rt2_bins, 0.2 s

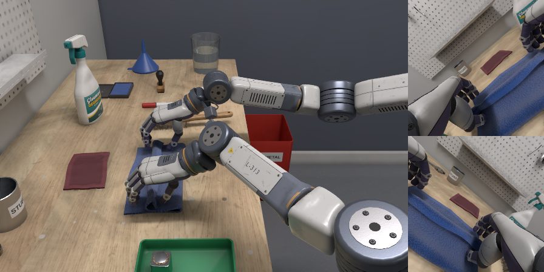R 820 -227 914, 29 7 -95, 93 23 30, 44, tips 15 17 124, 21 77 125, 4 75 125, -12 75 122, -28 79 109. L 785 -25 913, 30 2 -95, -95 -8 -30, 44, tips 15 -17 124, 21 -77 126, 4 -74 125, -13 -73 122, -28 -76 110. Base. Camera 565 553 1449, 14 -84 -53, -99 -16 -1

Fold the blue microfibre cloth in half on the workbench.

0 136 129 130 129 119 128 131 128 128 128 128 128 128 128 128 128 128 129 128 128 128 128 136 129 129 129 119 128 130 128 127 128 128 128 128 128 128 128 128 124 128 128 125 128 128 128 128
